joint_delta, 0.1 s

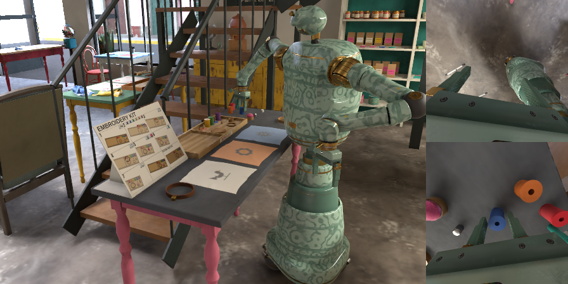R joints 64 115 -113 87 125 -47 -45, 87 -688 876, 0 0 -100, 28 -96 0, 45. L joints -43 76 20 132 89 -90 64, 259 402 891, 0 0 -100, 0 -100 0, 110. Torso joints 369. Base. Camera 1123 1454 1520, -34 -88 -35, -93 37 -2

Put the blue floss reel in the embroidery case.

R499501502500500499501497 B500500500
